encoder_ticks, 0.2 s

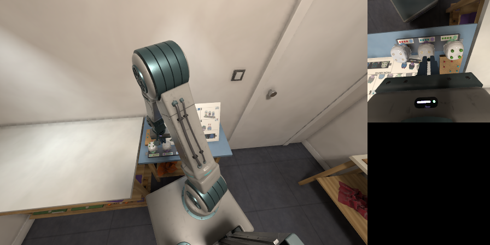R joints -16 23 -7 134 -4 20 34, 422 44 162, 6 -7 -100, 36 93 -4, 7. Torso joints 587. Camera -7 116 816, 59 -29 -75, -44 -90 0
1866,2312,1966,3573,2002,2280,2437,7,587

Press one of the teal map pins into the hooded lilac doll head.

1870,2316,1969,3578,2004,2270,2432,0,587
